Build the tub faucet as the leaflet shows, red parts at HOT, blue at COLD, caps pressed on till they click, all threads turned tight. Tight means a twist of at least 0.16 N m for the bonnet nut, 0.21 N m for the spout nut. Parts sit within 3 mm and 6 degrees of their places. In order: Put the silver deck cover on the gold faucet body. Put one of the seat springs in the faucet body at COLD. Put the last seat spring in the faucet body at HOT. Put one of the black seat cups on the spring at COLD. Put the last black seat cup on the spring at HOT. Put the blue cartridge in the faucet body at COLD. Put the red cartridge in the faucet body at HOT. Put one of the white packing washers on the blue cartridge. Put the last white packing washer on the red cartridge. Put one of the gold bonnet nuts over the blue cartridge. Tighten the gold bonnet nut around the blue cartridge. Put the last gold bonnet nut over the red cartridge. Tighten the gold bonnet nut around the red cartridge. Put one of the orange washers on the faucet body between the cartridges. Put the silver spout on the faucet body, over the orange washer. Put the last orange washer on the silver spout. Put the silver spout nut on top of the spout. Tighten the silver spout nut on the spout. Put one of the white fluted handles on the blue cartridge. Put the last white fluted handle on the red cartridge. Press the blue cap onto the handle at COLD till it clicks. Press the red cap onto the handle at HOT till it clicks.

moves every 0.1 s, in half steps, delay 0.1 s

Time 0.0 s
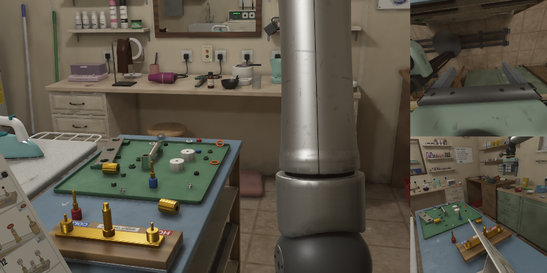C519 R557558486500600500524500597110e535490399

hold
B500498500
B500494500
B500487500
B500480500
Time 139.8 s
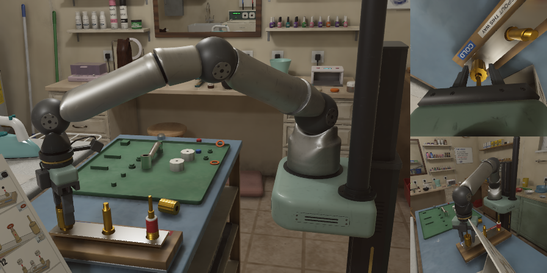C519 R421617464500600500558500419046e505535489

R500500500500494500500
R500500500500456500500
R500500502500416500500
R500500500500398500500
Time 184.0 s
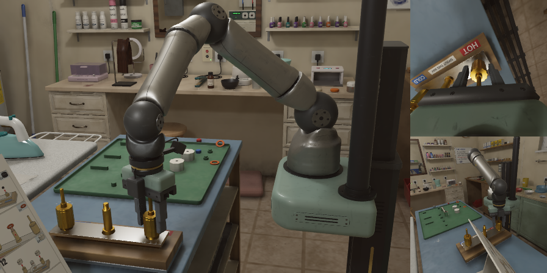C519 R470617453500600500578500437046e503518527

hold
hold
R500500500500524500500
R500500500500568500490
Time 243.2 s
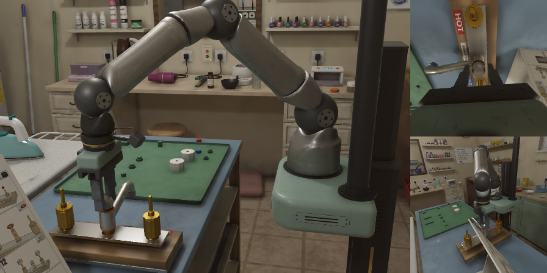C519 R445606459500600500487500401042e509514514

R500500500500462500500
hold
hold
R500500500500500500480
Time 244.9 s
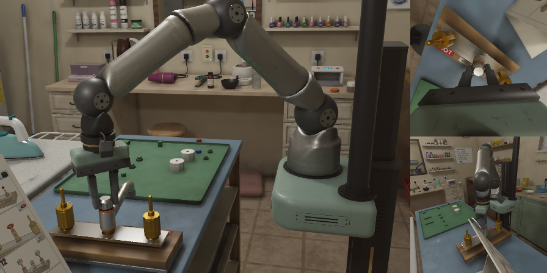C519 R445606458500600500407500462030e513513508

R500500500500604500500
R500500500500604500500
R500500500500604500500e517498472
R500500500500604500500
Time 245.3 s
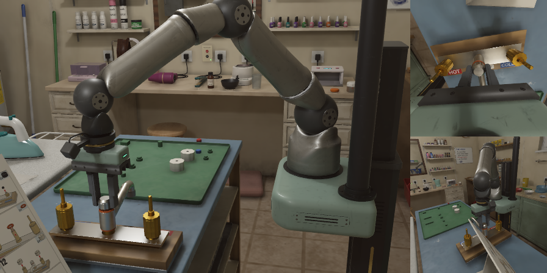C519 R445606458500600500408500539030e516512503

R500500500500604500500
R500500500500604500500
R500500500500604500500
R500500500500604500500
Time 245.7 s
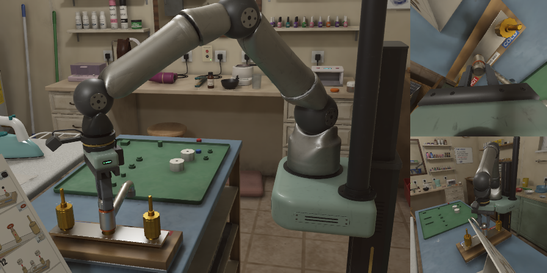C519 R445606458500600500464500593030e519512498

R500500500500604500500
R500500500500604500500
R500500500500604500500
R500500500500604500500
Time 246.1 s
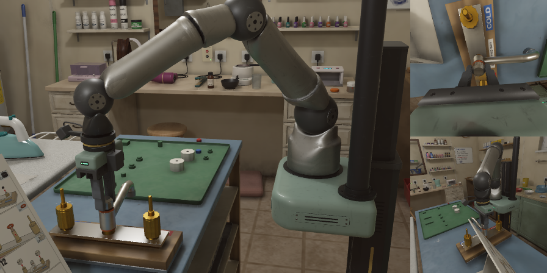C519 R445606458500600500541500591030e522513493

R500500500500604500500e516510468
R500500500500604500500
R500500500500604500500
R500500500500604500500
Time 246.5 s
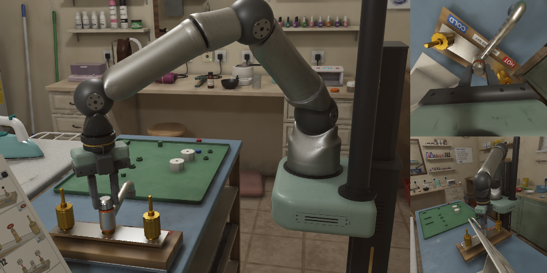C519 R445606458500600500594500535030e525515487

R500500500500604500500
R500500500500604500500
R500500500500596500500
R500500500500560500500
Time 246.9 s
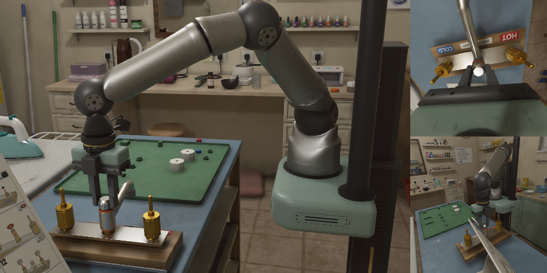C519 R445606458500600500591500458030e528517482

hold
hold
hold
R500500500500500500512
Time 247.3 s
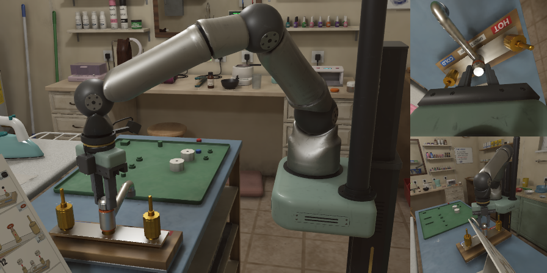C519 R445606458500600500576500435030e528518480

hold
hold
hold
R500500500500476500500
R500500500500434500500
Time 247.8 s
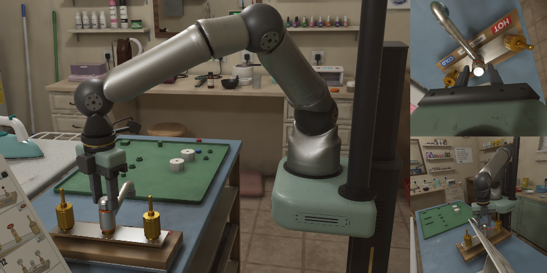C519 R445606458500600500578500437042e528518480

R500500502500406500500
R500500500500398500500
R500500500502396500500
R498500500500396500500e488494520
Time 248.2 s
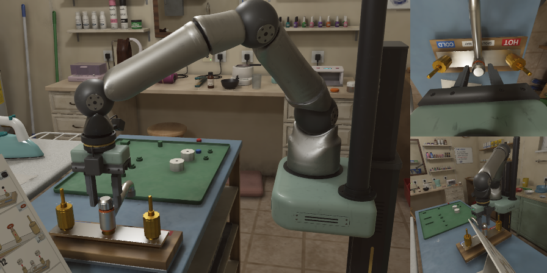C519 R445606458500600500600500492042e526516485

R500500500500396498500
R502500500500396500500
R500500500500396500500
R500500500500396500500
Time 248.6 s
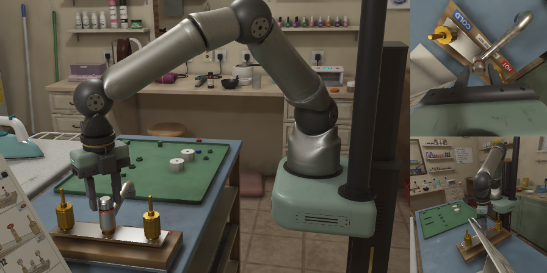C519 R445606458500600500576500565042e524514489

R500500500500396500500
R500500502500396500500
R500500500500396500500
R500500500500396500500
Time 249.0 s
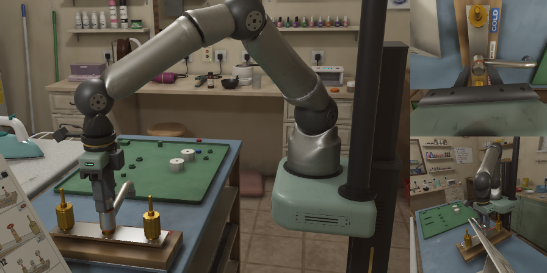C519 R445606459500600500506500600042e521513495

R500500500500396500500
R500500500500398500500
R500500498500398500500e490500515
R500500500500396500500
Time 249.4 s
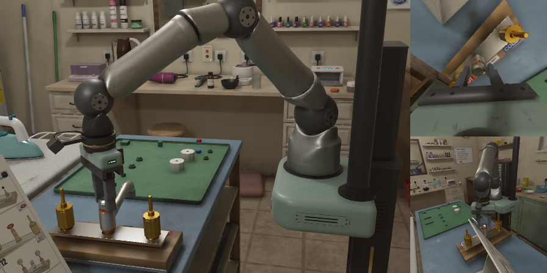C519 R445606458500600500433500574042e517512501

R500500500500396500500
R500500502500396500500
R500500500500396500500
R500500500500396500500
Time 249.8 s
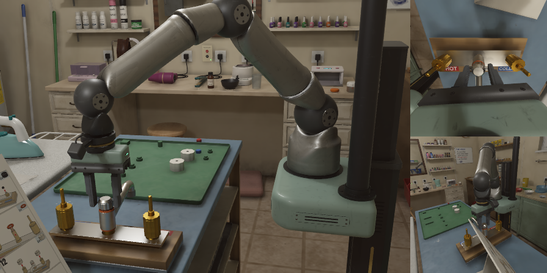C519 R445606458500600500400500505042e515512505

R500500500500396500500
R500500500500396500500
R500500498500396500500
R500500500500398500500
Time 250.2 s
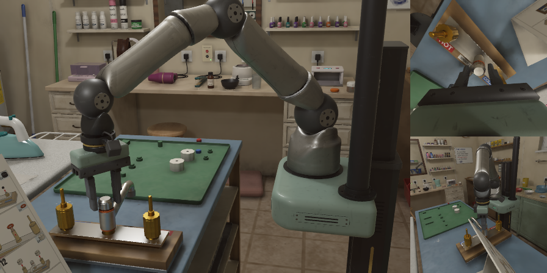C519 R445606459500600500427500432042e511513511

R502500500500398500500
R500500500500396500500
R500500500500420500500
R500502500500462500500
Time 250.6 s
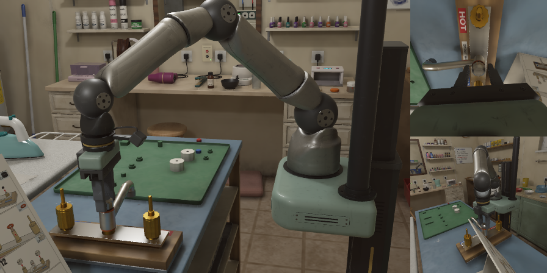C519 R445606458500600500497500400042e507515516

hold
R500500500
R500500500500500500480
hold
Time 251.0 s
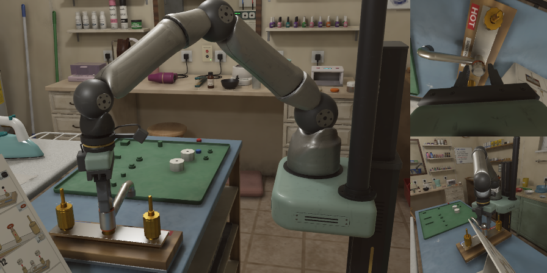C519 R445606458500600500514500401042e507516517

R500500500
hold
R500500500500508500500
R500500500500544500500
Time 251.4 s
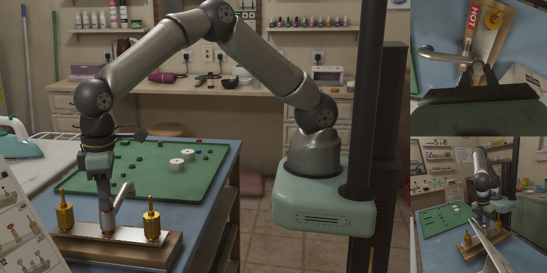C519 R445606458500600500512500401030e507516517

R500500500500584500490e517490476
R500500500500602500500
R500500500500604500500
R500500500500604500500
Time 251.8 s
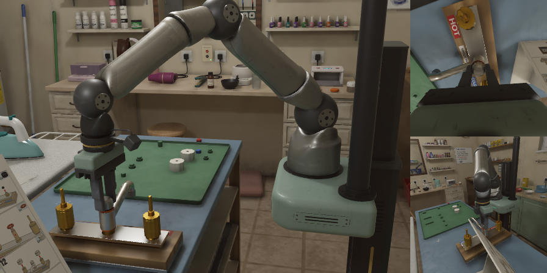C519 R445606458500600500453500412030e509514513

R500500500500604500500
R500500500500604500500
R500500500500604500500
R500500500502604500500
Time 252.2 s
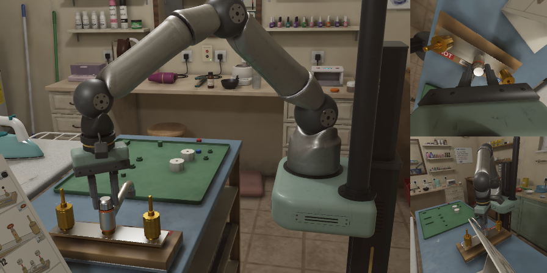C519 R445606458500600500404500472030e513513508

R500500500502604500500
R500500500500602500500
R500500500500604500500
R500500500500604500500
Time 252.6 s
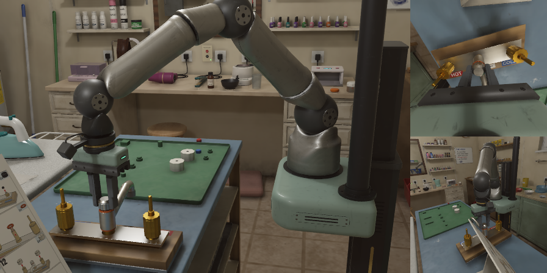C519 R445606458500600500412500548030e516512503

R500500500500604500500
R500500500502604500500e519502470
R500500500500604500500
R500500500500604500500
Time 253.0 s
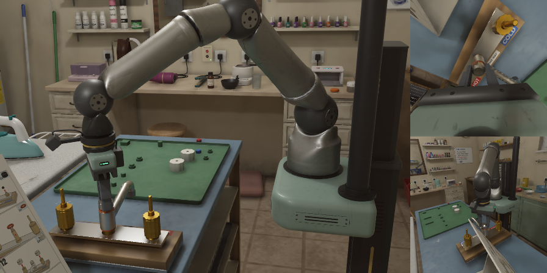C519 R445606458500600500473500596030e519513498

R500500500500604500500
R500500500500604500500
R500500500500604500500
R500500500500604500500
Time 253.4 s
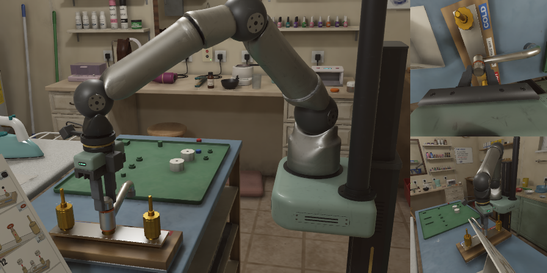C519 R445607458500600500549500587030e522513493

R500500500500604500500
R500500500500604500500
R500500500500604500500e514512468
R500500500500604500500
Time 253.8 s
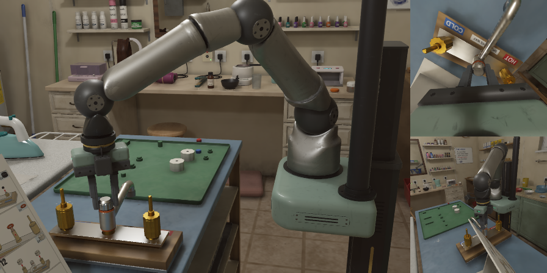C519 R445607458500600500597500526030e524515488

R500500500500604500500
R500500500500604500500
R500500500500596500500
R500500500500560500500
